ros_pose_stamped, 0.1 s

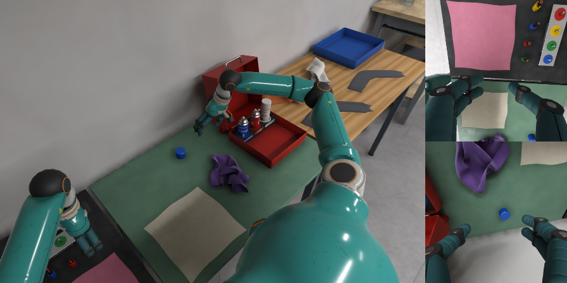R 585 -218 197, 29 19 -94, 1 98 20, 82, tips 0 -50 146, 12 49 146, -12 49 147. L 449 336 238, -1 0 -100, 100 0 -1, 39, tips 0 29 146, 12 -28 147, -12 -28 147. Base. Camera -44 335 948, 53 -48 -70, -69 -72 -2
right_pose: {position: {x: 0.5849, y: -0.2177, z: 0.1974}, orientation: {x: 0.018, y: 0.984, z: 0.098, w: 0.145}}
right_gripper: {position: 0.0817}
right_thumb: {thumb_x: 0.0000, thumb_y: -0.0499, thumb_z: 0.1455}
right_index: {index_x: 0.0115, index_y: 0.0487, index_z: 0.1465}
right_middle: {middle_x: -0.0115, middle_y: 0.0492, middle_z: 0.1465}
left_pose: {position: {x: 0.4493, y: 0.3356, z: 0.2381}, orientation: {x: -0.709, y: -0.705, z: 0.004, w: 0.001}}
left_gripper: {position: 0.0394}
left_thumb: {thumb_x: 0.0000, thumb_y: 0.0287, thumb_z: 0.1457}
left_index: {index_x: 0.0115, index_y: -0.0278, index_z: 0.1466}
left_middle: {middle_x: -0.0115, middle_y: -0.0279, middle_z: 0.1466}
base: {forward: 0.0000, left: 0.0000, turn_left: 0.000}

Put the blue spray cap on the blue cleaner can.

right_pose: {position: {x: 0.5920, y: -0.2000, z: 0.2050}, orientation: {x: -0.011, y: 0.985, z: 0.070, w: 0.155}}
right_thumb: {thumb_x: 0.0000, thumb_y: -0.0499, thumb_z: 0.1456}
right_index: {index_x: 0.0115, index_y: 0.0487, index_z: 0.1463}
right_middle: {middle_x: -0.0115, middle_y: 0.0484, middle_z: 0.1470}
left_pose: {position: {x: 0.4491, y: 0.3353, z: 0.2385}, orientation: {x: -0.709, y: -0.705, z: 0.004, w: 0.000}}
left_gripper: {position: 0.0398}
left_thumb: {thumb_x: 0.0000, thumb_y: 0.0290, thumb_z: 0.1458}
left_index: {index_x: 0.0115, index_y: -0.0282, index_z: 0.1467}
left_middle: {middle_x: -0.0115, middle_y: -0.0282, middle_z: 0.1467}
base: {forward: -0.0001, left: -0.0002, turn_left: 0.000}
